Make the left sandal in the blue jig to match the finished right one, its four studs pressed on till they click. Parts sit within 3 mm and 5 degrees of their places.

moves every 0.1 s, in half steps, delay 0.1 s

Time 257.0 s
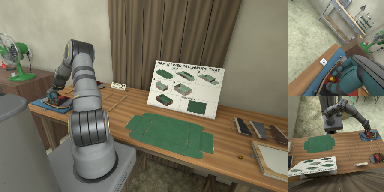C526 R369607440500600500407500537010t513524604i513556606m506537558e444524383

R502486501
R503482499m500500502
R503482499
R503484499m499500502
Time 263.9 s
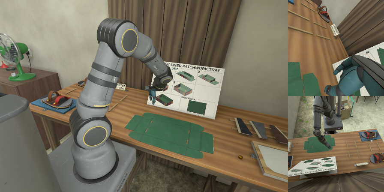C526 R521595427499600500479500598019t513517604i513561605m505537562e485507353

R677500405501536498500
R674500397501538498500
R672500392498538499500
R666500385498538499500
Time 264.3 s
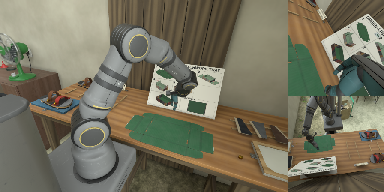C526 R549595412500600500499500600019t513517604i513561605m505537562e494510351

R661502380498536499500
R655506373500536500500
R651512367501536498500
R643520360501536498500
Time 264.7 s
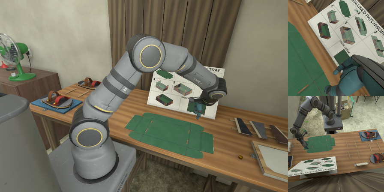C526 R574595393499600500518500598019t513517604i513561605m505537562e504516347

R636528355501536498500
R623536352498536499500
R611542356498534499500
R589546373498528499500
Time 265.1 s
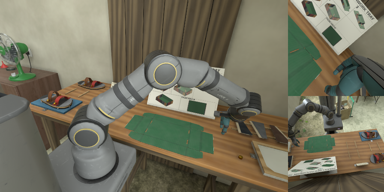C526 R592599374499600500534500594019t513517604i513561605m505537562e512524343

R568548393499524497500
R546544425501516498500
R527536452
R514526475500506500500
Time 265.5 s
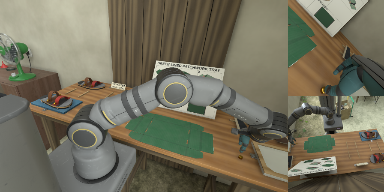C526 R603607358500600500546500589019t513517604i513561605m505537562e519534337

R505518491
hold
hold
hold
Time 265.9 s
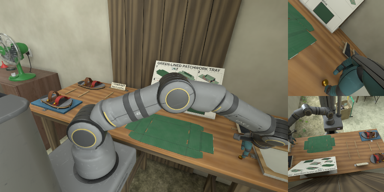C526 R604610356499600500547500588019t513517604i513561605m505537562e521536336

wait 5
R497500501
hold
hold
hold
R500508500t500502500i500498500
R500516500499500497500t500505500i500496500
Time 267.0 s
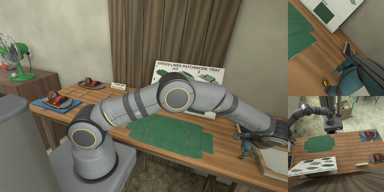C526 R604610356500600500547500588019t513517604i513561605m505537562e521536336

R500522500t501516497i501485497m500500498
R497524501t500502500i500498500m500500501
R497526501t500498501m500500501
R499524502i499507501m500500501
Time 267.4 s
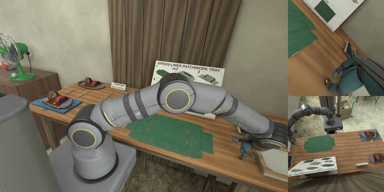C526 R604613356501600500547500588007t513525603i513554604m505537562e521537336

R500518500
hold
hold
hold
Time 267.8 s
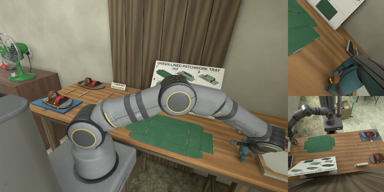C526 R603616355501600500547500588015t513520605i513559605m505537562e522538335

R499500502
hold
Rt500505499i500498500
Rt500507500i500493501
Ri501491501
Ri500495500
Ri501495499
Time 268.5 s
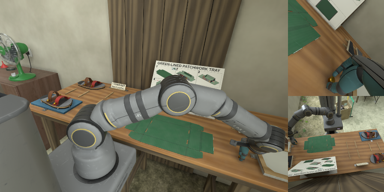C526 R603616356501600500547500588007t513526605i512555606m505537562e522538335

Rt500507498i501492497m500500499
Rt501512496i502488496m500500497
Rt501514496i502487496
Rt501513496m500500497
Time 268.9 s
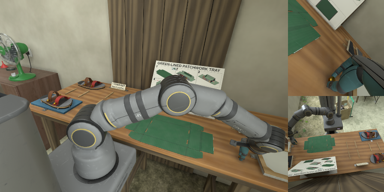C526 R603616355501600500547500588003t513528604i513551605m505537561e522538335

Rm500500497
hold
Rt502512496m500500497
R501498503t502511496i502489496
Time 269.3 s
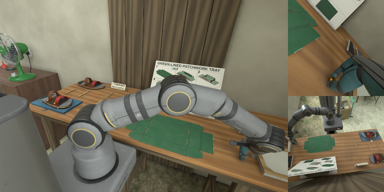C526 R603616355501600500547500588003t512528604i513550605m505537557e522538335

R501492503t502510497i502490497m500500497
R499484504t501510497
R493470512500496500500t501511496m500500498
R484458526500494500500i501489496m500501498
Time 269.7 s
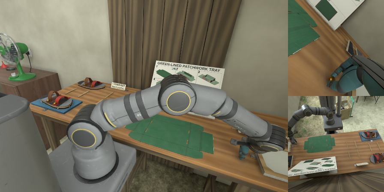C526 R603615356501600500547500588003t513528604i514550606m505537554e522538335

R467448552500488500500t501510497i501490496
R447444578500482500500i501489496
R420442609500474500500t502512496i502488496
R397442630500470500500
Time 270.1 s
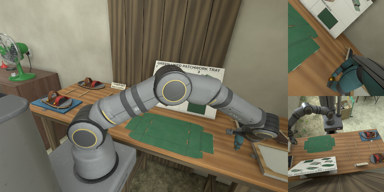C526 R597606366501600500540500592003t513528604i513550605m505538553e516529339

R377444644499466502500
R364446645499464502500
R354454641499462502500
R347464637501460503500
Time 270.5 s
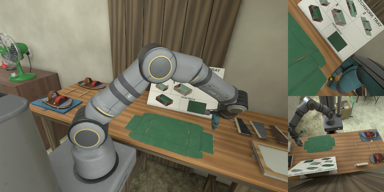C526 R577598387501600500522500597003t513528604i514550605m505538553e505517345

R341478630501460503500
R337488624501460503500
R333494618500462500500
R331498613500462500500
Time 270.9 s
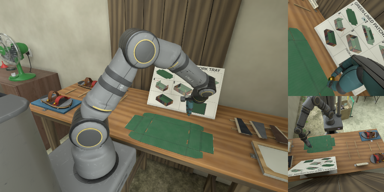C526 R555595405500600500504500600003t513528604i514550605m505538553e497512348

R328500608500462500500
R324500602499462502500
R322500597499462502500
R319500594499462502500
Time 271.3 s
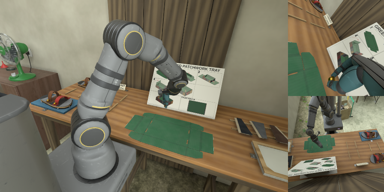C526 R525595423501600500481500598003t513528604i514550605m505538553e486507351

R317498589500462500500
R314498583501462503500
R314498579501462503500
R313500576501462503500
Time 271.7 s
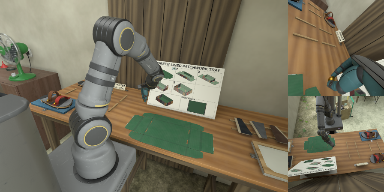C526 R497595436500600500462500592003t513528604i514550605m505538553e480506355

R310500571500462500500
R307500568500462500500
R307498563502462501500
R304498558501462503500
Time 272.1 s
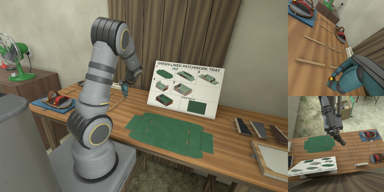C526 R471595446501600500446501584003t513528604i514550605m505538553e477506359

R304498554502462501500
R304498549500462500500
R303498545500462500500
R302498542501462503500
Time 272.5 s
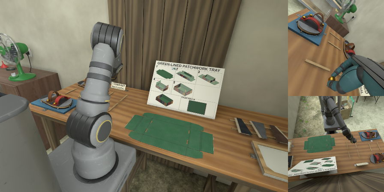C526 R440595454501600500430501571003t513528604i514550605m505538553e473510368

R300500537501462503500
R299500533501462503500
R302504525502462501500
R311508518502464501500
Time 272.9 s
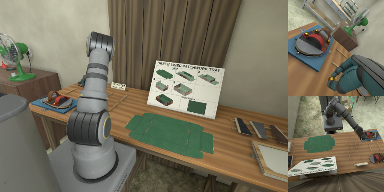C526 R409595460500600499417500555003t513528604i514550605m505538553e464517380

R335518512502470501500
R364528508502476501500
R406536505500482500500
R439538503
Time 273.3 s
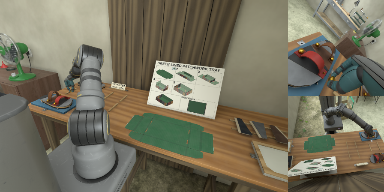C526 R382599462500600500408501540003t513528604i514550605m505538553e448531390

R470532501
R487522499501498503500
hold
hold
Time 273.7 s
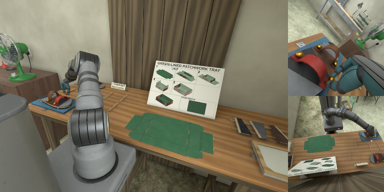C526 R378603462500600500407500538003t513528604i514550605m505538553e445535392

hold
hold
Rt503512496i501488496
hold
hold
